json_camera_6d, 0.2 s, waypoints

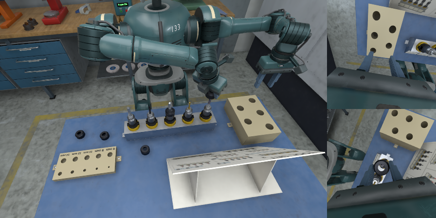R 190 -66 640, 34 35 87, 69 54 -48, 41. L 412 -102 661, 3 64 77, -100 6 -1, 46. Base. Camera 690, -3 -64 -77
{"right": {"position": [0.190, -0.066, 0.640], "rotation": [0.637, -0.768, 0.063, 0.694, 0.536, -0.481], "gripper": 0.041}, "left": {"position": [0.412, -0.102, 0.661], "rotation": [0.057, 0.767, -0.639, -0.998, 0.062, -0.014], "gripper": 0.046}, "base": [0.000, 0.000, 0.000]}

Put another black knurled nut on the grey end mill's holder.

{"right": {"position": [0.194, -0.064, 0.645], "rotation": [0.629, -0.774, 0.071, 0.704, 0.530, -0.472], "gripper": 0.030}, "left": {"position": [0.411, -0.102, 0.661], "rotation": [0.057, 0.767, -0.639, -0.998, 0.062, -0.014], "gripper": 0.046}, "base": [0.000, 0.000, 0.000]}
